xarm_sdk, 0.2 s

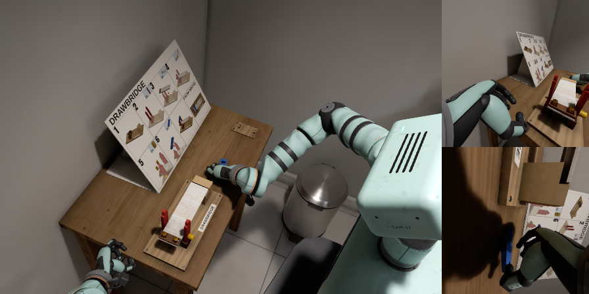R 503 -251 817, 36 -67 -65, 88 47 0, 23, tips 14 15 91, 14 64 91, 5 37 63. L 500 174 906, -23 -71 -67, -95 32 -2, 11, tips 15 -23 90, 14 -56 92, 5 -37 62. Base. Camera 145 404 1842, 31 -55 -78, -81 -58 8
right.set_servo_cartesian([502.9, -250.9, 816.7, -179.9, 49.2, 118.3])
right.set_gripper_position(244)
right.move_thumb(13.6, 14.7, 90.7)
right.move_index(13.9, 64.3, 91.2)
right.move_middle(5.5, 36.5, 62.6)
left.set_servo_cartesian([500.2, 174.1, 906.1, -178.5, -47.9, -109.8])
left.set_gripper_position(117)
left.move_thumb(14.7, -22.8, 90.3)
left.move_index(14.4, -56.2, 91.8)
left.move_middle(5.2, -36.7, 62.1)
base.move(0.0, 0.0, 0.0)

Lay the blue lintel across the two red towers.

right.set_servo_cartesian([503.7, -248.7, 807.2, -179.9, 49.2, 118.3])
right.set_gripper_position(245)
right.move_thumb(13.5, 14.6, 90.8)
right.move_index(13.9, 64.4, 91.2)
right.move_middle(5.5, 36.6, 61.9)
left.set_servo_cartesian([500.0, 174.1, 906.1, -178.5, -47.9, -109.8])
left.move_thumb(14.7, -22.9, 90.3)
left.move_index(14.5, -55.6, 91.7)
left.move_middle(5.2, -36.9, 61.6)
base.move(-0.1, 0.1, 0.0)
